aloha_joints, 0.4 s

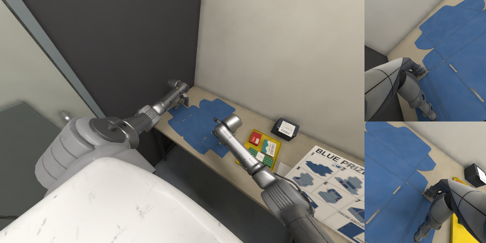R joints 48 0 -61 68 20 -83 77, 623 109 811, -26 4 -97, 96 -14 -26, 104, tips 9 -10 133, 25 112 135, 6 113 135, -11 113 131. L joints 33 34 -5 57 40 -70 -15, 686 519 811, -25 4 -97, -95 15 25, 104, tips 9 10 133, 25 -112 135, 6 -113 135, -11 -113 131. Torso joints 812. Base. Head 39 50. Camera 116 51 1506, 50 41 -77, 63 -78 0
[0.584, 0.602, -0.085, 0.991, 0.694, -1.223, -0.267, 1.00, 0.009, 0.010, 0.133, 0.025, -0.112, 0.135, 0.006, -0.113, 0.135, -0.011, -0.113, 0.131, 0.830, -0.001, -1.061, 1.182, 0.343, -1.454, 1.341, 1.00, 0.009, -0.010, 0.133, 0.025, 0.112, 0.135, 0.006, 0.113, 0.135, -0.011, 0.113, 0.131, 0.812, 0.000, 0.000, 0.000, 0.682, 0.870]

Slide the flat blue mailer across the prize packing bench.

[0.513, 0.598, -0.073, 1.118, 0.676, -1.272, -0.225, 1.00, 0.009, 0.010, 0.133, 0.025, -0.112, 0.135, 0.006, -0.113, 0.135, -0.011, -0.113, 0.131, 0.792, -0.001, -1.066, 1.248, 0.316, -1.497, 1.371, 1.00, 0.009, -0.010, 0.133, 0.025, 0.112, 0.135, 0.007, 0.113, 0.135, -0.011, 0.113, 0.131, 0.812, 0.000, 0.000, 0.000, 0.682, 0.870]
